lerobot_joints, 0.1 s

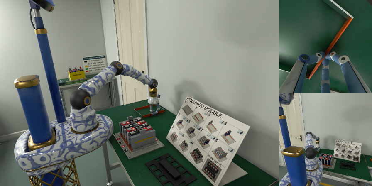R joints -35 66 -33 69 37 56 86, 618 166 19, 0 -1 -100, 0 -100 1, 0, tips 0 -9 145, 4 4 145, -6 4 144. Torso joints 581. Base. Camera -28 -965 665, 40 85 -34, 90 -44 -6
{"j1.pos": -34.5, "j2.pos": 66.0, "j3.pos": -33.3, "j4.pos": 69.0, "j5.pos": 36.8, "j6.pos": 55.6, "j7.pos": 86.2, "grip.pos": 0, "thumb_x.pos": 0.0, "thumb_y.pos": -9.2, "thumb_z.pos": 145.2, "index_x.pos": 4.4, "index_y.pos": 3.6, "index_z.pos": 144.9, "middle_x.pos": -5.5, "middle_y.pos": 3.7, "middle_z.pos": 144.4, "t1.pos": 580.5, "forward.pos": 0.0, "left.pos": 0.0, "turn_left.pos": 0.0}

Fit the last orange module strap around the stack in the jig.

{"j1.pos": -34.4, "j2.pos": 65.4, "j3.pos": -33.2, "j4.pos": 69.3, "j5.pos": 36.6, "j6.pos": 55.7, "j7.pos": 85.3, "grip.pos": 23, "thumb_x.pos": 0.0, "thumb_y.pos": 16.5, "thumb_z.pos": 127.2, "index_x.pos": -25.6, "index_y.pos": -14.6, "index_z.pos": 115.9, "middle_x.pos": 23.9, "middle_y.pos": -13.3, "middle_z.pos": 117.0, "t1.pos": 580.7, "forward.pos": 0.0, "left.pos": 0.0, "turn_left.pos": 0.0}
